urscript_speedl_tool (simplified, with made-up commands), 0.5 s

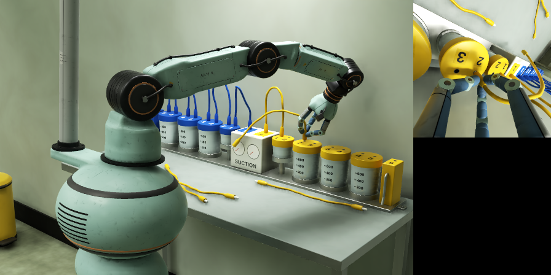R 335 500 1873, -43 83 35, -56 -55 62, 8, tips 0 -13 144, 10 5 145, -10 5 145. Base. Camera 676, 0 27 96, 100 0 0

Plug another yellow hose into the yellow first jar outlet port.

speedl(in_tool([-0.001, -0.009, 0.014, 0.00, 0.00, 0.00]), a=5)
rq_move(179)
set_thumb([0.000, 0.023, -0.022])
set_index([-0.025, -0.015, -0.044])
set_middle([0.025, -0.014, -0.043])
set_base([0.000, 0.000, 0.000])
